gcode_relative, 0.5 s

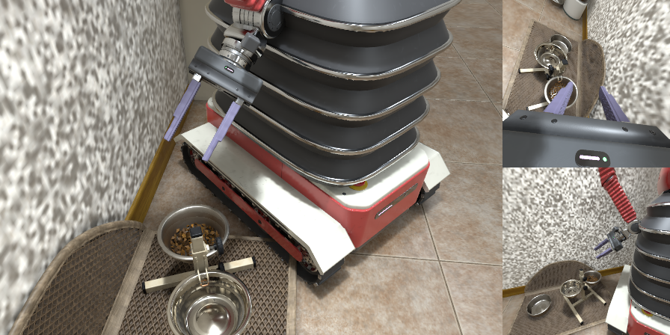R 74 -401 387, 16 -75 -65, -71 -54 45, 65. Camera 587 -665 819, -59 47 -65, 63 78 -1

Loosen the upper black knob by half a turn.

G91 G1 X36.0 Y3.7 Z-29.9 A9.3 B-16.3 C-11.0 S55.0
